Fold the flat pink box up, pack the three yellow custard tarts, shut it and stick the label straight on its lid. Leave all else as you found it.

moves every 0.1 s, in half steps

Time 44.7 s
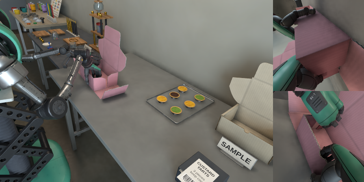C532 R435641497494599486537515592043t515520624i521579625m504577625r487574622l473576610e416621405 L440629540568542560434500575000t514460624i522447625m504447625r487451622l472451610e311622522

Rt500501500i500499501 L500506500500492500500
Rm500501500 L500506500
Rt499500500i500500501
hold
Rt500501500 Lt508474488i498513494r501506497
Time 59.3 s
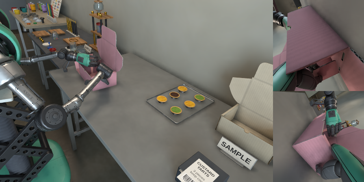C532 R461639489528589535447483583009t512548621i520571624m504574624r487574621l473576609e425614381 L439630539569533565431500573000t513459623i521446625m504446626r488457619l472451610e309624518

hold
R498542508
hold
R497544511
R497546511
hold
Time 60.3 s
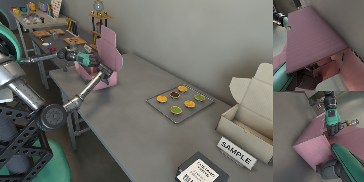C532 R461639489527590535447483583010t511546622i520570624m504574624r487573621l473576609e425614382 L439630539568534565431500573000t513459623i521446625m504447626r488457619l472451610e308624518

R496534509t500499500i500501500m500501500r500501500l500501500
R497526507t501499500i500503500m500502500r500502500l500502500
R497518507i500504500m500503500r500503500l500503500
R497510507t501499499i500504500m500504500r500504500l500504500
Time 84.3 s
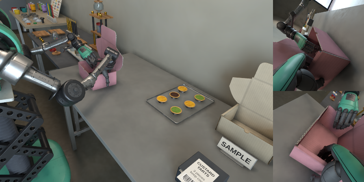C532 R458641494510598485447518583047t515518624i520585625m504576625r487576622l473578609e436604407 L430634537543590511446516583014t516467623i521438625m504439626r488438621l472441609e322616532

L501500502492500495500
Ri501500501 L501500502491500494500
L499500503489498493500
L499500503489498493500
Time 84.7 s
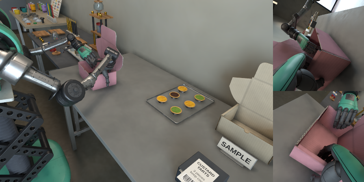C532 R458641494510598485447518583047t515518624i520585625m504576625r487576622l473578609e436604407 L430634537547588505447523582014t515467623i521438625m504438626r488437621l472439610e322617531

L501500502490498495500
L501500502493500497500
L501500502496500498500t504484495i500506498r500501500
hold
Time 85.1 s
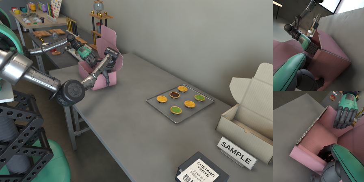C532 R458641494510598485447518583047t515518624i520585625m504576625r487576622l473578609e436604407 L430634537549587502448527581014t515467623i521439625m504438626r488437621l472438610e321617531

hold
L503502501500498500500t503487496i500504499m500506498l500503499
L503502501501498502500t501495499i500501500m500502500l500501500
L500502500505498504500t500501500i500499500m500499500r500499500l500499500
L500502500508498505500t500501500i500499500r500498500l500499500
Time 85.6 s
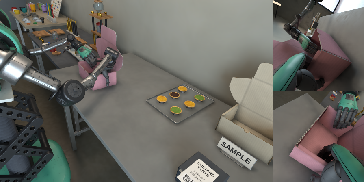C532 R458641494510598485447518583047t515518624i520585625m504576625r487576622l473578609e436604407 L430634537548588504447525581016t515468624i521437626m504437627r488437621l472437610e321617531

L500504500511498507500t500502499i500499499m500498499r500497500l500498500
L501506502511498507500i500499499m500498499r500497500l500497500
L501508502511498507500t500503500i500498499m500498499l500497500
L503510501510500508500t500502501i500499500
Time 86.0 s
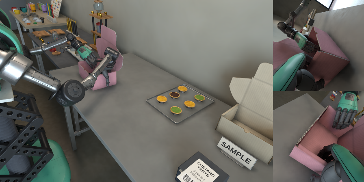C532 R458641494510598485447518583047t515518624i520585625m504576625r487576622l473578609e436604407 L429634538544589512445516582022t515470623i521434625m504434626r488433621l473434610e321616532

L503510501510500508500m500499500
L503510501509500506500
L503508501508500505500
L503508501505500504500m501501500
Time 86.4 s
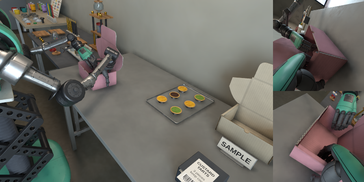C532 R458641494510598485447518583047t515518624i520585625m504576625r487576622l473578609e436604407 L429636537540590517445509583025t515472624i521432625m504432626r487433621l473434610e322615533

Li499502500
Li499503500
L502502503
Lm500502500
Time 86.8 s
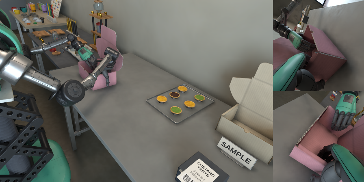C532 R458641494510598485447518583047t515518624i520585625m504576625r487576622l473578609e436604407 L429636537539590518445507583024t515472624i520432626m505432626r487433621l473434610e322615533

Li500503499
Li501504499
Lt500497500i501502499m499501499r500504500l500507499
Li501501500
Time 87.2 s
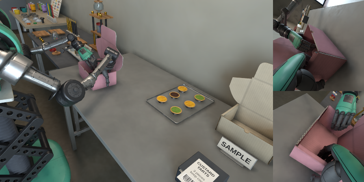C532 R458641494510598485447518583047t515518624i520585625m504576625r487576622l473578609e436604407 L429636537539590518445507583024t515472624i521433625m505433626r487433621l473434610e322615533

Lt500497500r500504500l500506500
L500502504497500499500t500497501i499500500r500499500l501500500
L500502504496500498500i499500500r500499500l500499500
L501502506496500498500t500497500
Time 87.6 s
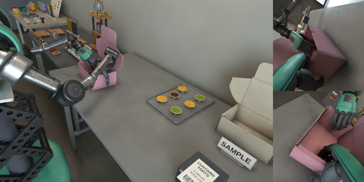C532 R458641494510598485447518583047t515518624i520586625m504576625r487576622l473578609e436604407 L429636537539590517445508583021t515468624i521432626m504433625r487435622l473438610e322615533

L501502506495500496500t500495500i500501500
L501500506493500497500t500494500m500501500
L500500504493498497500t500496498i500504499m500502499l500499500
L501500506495498496500t502488495i500509498m500505498r500503499
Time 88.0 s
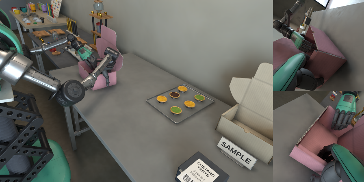C532 R458641494510598485447518583047t515518624i520585625m504576625r487576622l473578609e436604407 L429636538541590514445512583018t515465625i521431626m504432626r487433622l472436610e321616533

L501500506495500496500t503480491i500513496m500508497r500505499l500501499
L500498504496500498500t503479491i500513496l500503499
Lt503481492r501505499l500504499
Lt503482493r501505498
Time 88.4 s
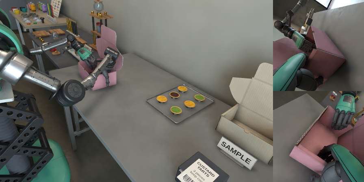C532 R458641494510598485447518583047t515518624i520585625m504576625r487576622l473578609e436604407 L429637538543590512446515583012t515461623i521435625m504435625r487435622l472435609e321616532

hold
hold
Lt504472486i499515495m501508497r500505498l501504499
L501496502496500498500t505468483i499518494m501510496r500506498
Lt505468483l500505499
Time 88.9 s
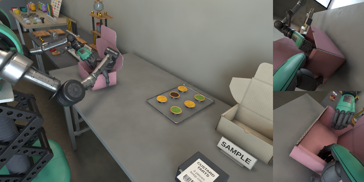C532 R458641494510598485447518583047t515518624i520585625m504576625r487576622l473578609e436604407 L429637538543590512446515583010t515461623i521436625m504436625r488435621l473436609e321616532

L503494501495498496500
hold
L503494501495498496500t506468483r501506498
hold
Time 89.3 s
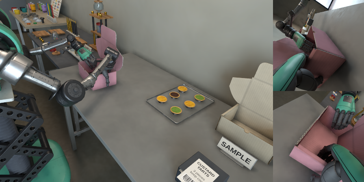C532 R458641494510598486447518583047t515518624i520585625m504576625r487576622l473578609e436604407 L429637538544589510446517583009t515461623i521437625m504436624r487436621l472436609e321616532

hold
hold
L501498502496498498500
L501498502495498496500
L501498502491498494500
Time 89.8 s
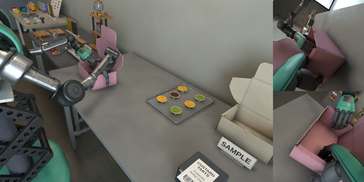C532 R458641494510598486447517583047t515518624i520585625m504576625r487576622l473578609e436604407 L429637538545589509446519582008t515460623i521438625m504436624r488436621l473435609e320616532

L501498502489498493500
L502500503489498493500
L502498503489498493500
L502500503489498493500
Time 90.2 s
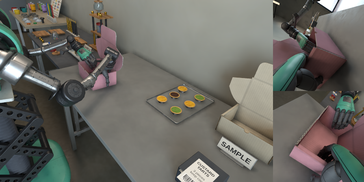C532 R458641494510598486447518583047t515518624i520585625m504576625r487576622l473578609e436604407 L429637538548588504447525581008t515460623i521438625m504436625r488435622l473434609e320617531

L501500502489498493500
L501500502490498492500
hold
hold
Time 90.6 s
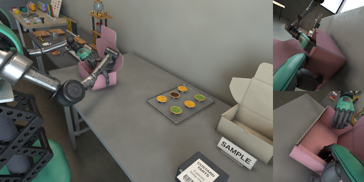C532 R458641494510598486447518583047t515518624i520585625m504576625r487576622l473578609e436604407 L429637538550586500448530580008t514461623i521438625m504436625r488435622l473432610e320618530

Lt507471485i499513495m500507497
L503500501499498498500t506475488i500511496m500506497
L503500501504498502500t506478491i500509497m500505498r500506498
L504500500508498505500t506480492i500508497
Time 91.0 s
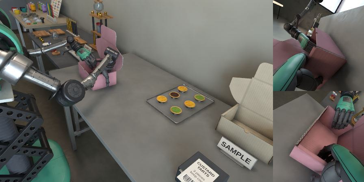C532 R458641494510598486447518583047t515518624i520585625m504576625r487576622l473578609e436604407 L429637538549587502448527581009t515461623i521438625m504436625r488435622l473433610e320618530

L503502498510498505500t505482492i499507497m500504498
L503506498510498505500t505482493
L505514497509498506500t505483494i499507498m500504499
L505522497508498505500t505484494
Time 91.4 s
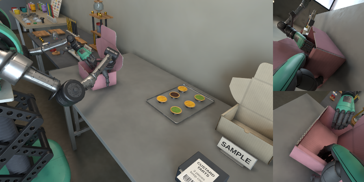C532 R458641494510598485447518583047t515518624i520585625m504576625r487576622l473578609e436604407 L429637538545589510447518583009t515461623i521437624m504436624r488436621l472436609e321616532

L505532497505498504500i500506498m500503499r500504499
L505542497
L505544497499500506500i500504499
L504542495499500506500t502482493i500505498r500501500l501501500
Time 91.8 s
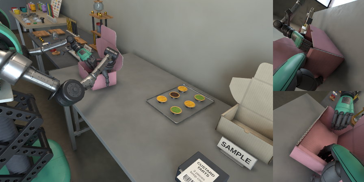C532 R458641493510598485447518583047t514518624i519585625m504576625r487576622l473578609e436604408 L429638538544589513446515583006t515461623i521440623m504439624r488438621l472437609e320616532

Li500504499
Lt503483494r500501500
L507540496
hold
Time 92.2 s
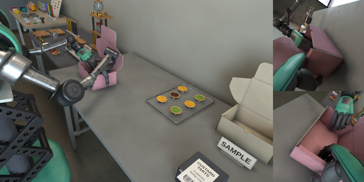C532 R458641493510598486447518583047t514518624i519585625m504576625r487576622l473578609e436604408 L429639538542590513444514582005t513461623i521442623m504439623r487438621l472437609e321616532

Ll500501500
hold
hold
hold
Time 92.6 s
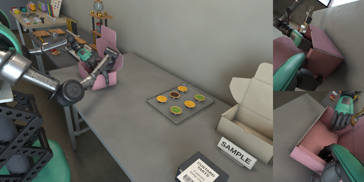C532 R458641493511598486447518583047t514518624i519585625m504576625r487576622l473578609e436604407 L429639538542590513444514582006t513461623i521442623m504439623r487439621l472437609e321616532

L505540497
L505544497
L507546496
L507548496
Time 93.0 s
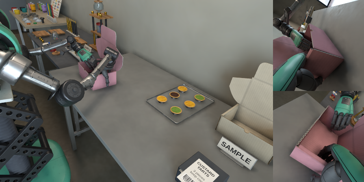C532 R458641493511598486447518583048t514518624i519586625m504576625r487576622l473578609e436604407 L429639538542590514444514582006t512461623i521442623m504439623r488439621l472437609e321616532

Lr500501500
hold
hold
Lr500501500
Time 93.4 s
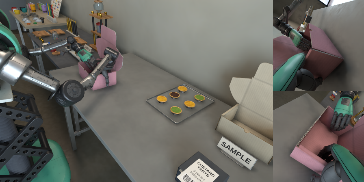C532 R458641493511598486447518583047t514518624i519586625m504576625r487576622l473578609e436604407 L429640538541590514443513581006t511462623i521443623m504439623r487439621l472437609e321617532

hold
R503528493t501498501i502500501m500502501r500501500l500501500 L504536500t503491497i500501500
R503522493t501492501i502503501m500508501r500508500l500505501 L504526500t500499500i500499500r500499500
R503512493t500485500i502506500m500515500r500515500l500512500 L504516500t500501500m500499500l500499500
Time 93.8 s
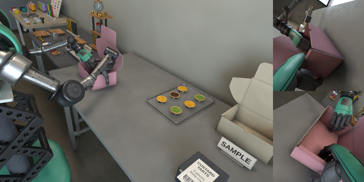C532 R458640493511598485447518583052t515515625i519586625m504579626r487578622l473580609e436604407 L429640538541590514444513582008t511464624i521443623m504439623r487440621l472438609e321617532

R501496494493500497500t500485500i502507501m500515500r500515500l500513499 L504506500i500498500m500498500r500497500l500498500
R496472498499502498500i502507500m500511499r500510500 L503496501t501500499i500497500m500497500r500497500l500497500
R489442502509506499500i502505500m500507499l500505498 L501486502t500500499i500497500m500496500r500497500l500496500
R486418504518510498500i501501500m500502500 L499476498t502511500i500489502m500490501r500492500l500490500
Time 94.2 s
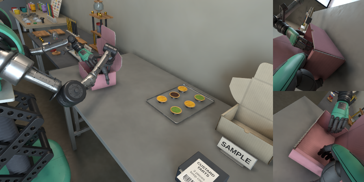C532 R457633493511599488450516585079t515500625i521595625m504595625r487594622l473592608e437604406 L430638538542590513445514582015t511467623i521439623m504435623r487436621l472433609e321616532

R480408503523512500500i500499500m500499500 L500468496499500503500t503516500i500486502m500489501r500489500l500489500
R484412493525518503500 L499456491495498508500t503512501i500489502
R495426480524528504500m500499500 L499434491491494512500m500497501
R513452457520540506500 L496420490491492515500
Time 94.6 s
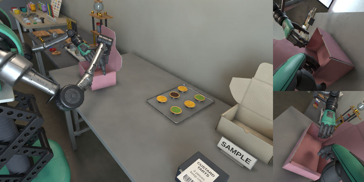C532 R454616491509600503463500593078t515500625i521593625m504593625r487594622l473593608e437604399 L429627536537593510442514580040t514481624i521426625m504425625r487425621l472424609e324614535

R531476432517554508500 L491412494489490516500
R544496412513564510500 L473424505485486514500
R549504404509568511500 L447442521480476510500e475494508
R550506413506568510500 L423462538475468508500
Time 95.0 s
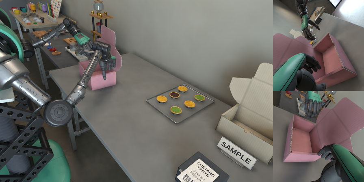C532 R463614474504599510507490599078t515500625i521593625m504593625r487594622l473593608e432608381 L422613538528596504431517570040t514481624i521426625m504426625r487425621l472424609e325610539

R548506429505570509500 L405472551471462506500
R547506443501570506500 L399476557473458505500
R547506455499572506500 L397478558473458505500
R547508462496572505500e489512502 L398480556473460505500e424508476
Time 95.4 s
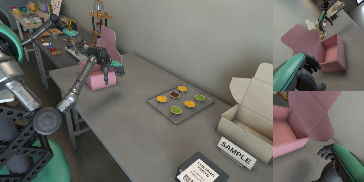C532 R472615464504599510549489587078t515500625i521593625m504593625r487594622l473593608e427609371 L404608547526596494416526547040t514481624i521426625m504426625r487425621l472424609e308611537

R547508466496572505500 L400480555473460505500
R547508466496572505500 L414484548475464506500
R549506465498572504500 L436488537482474504500
R549510465496572505500 L461494521490486504500
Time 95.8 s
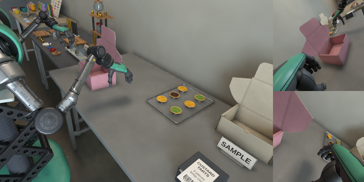C532 R483617456505600506588493547078t515500625i521593625m504593625r487594622l473593608e426611374 L386604557526595483407529520040t514481624i521426625m504426625r487425621l472424609e297612532

R547510466496572505500 L485498509497494502500
R547508466496572505500
R547508466496572505500
R547508466496570505500
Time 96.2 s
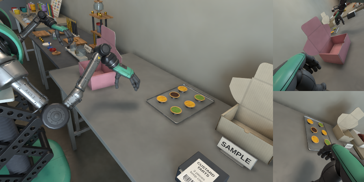C532 R491618450503600502600497505078t515500625i521593625m504593625r487594622l473593608e428612381 L385603558526595483406529518040t514481624i521426625m504426625r487425621l472424609e296612531

R546506467496568505500
R537506473496558505500
R528504481498544504500
R516504488498526501500
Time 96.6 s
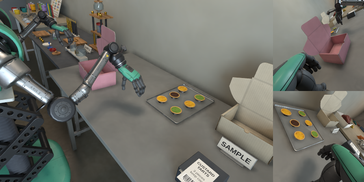C532 R500619443501600500593499462078t515500625i521593625m504593625r487594622l473593608e432610390 L385604558526595483406529518040t514481624i521426625m504426625r487425621l472424609e296612531

hold
hold
hold
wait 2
L498498497
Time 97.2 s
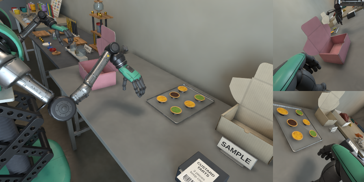C532 R500619443501600499592499461078t515500625i521593625m504593625r487594622l473593608e432610391 L385604558526595483406529518040t514481624i521426625m504426625r487425621l472424609e296612531

hold
hold
hold
B500499501
B504493505
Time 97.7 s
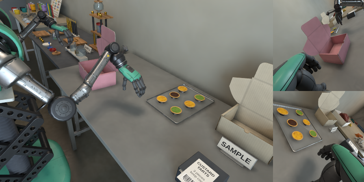C532 R500619443501600499592499461078t515500625i521593625m504593625r487594622l473593608e432610391 L385603557526595483406529518040t514481624i521426625m504426625r487425621l472424609e296612531

R499500498 B512482514
B521468525
B529457534
B534451539
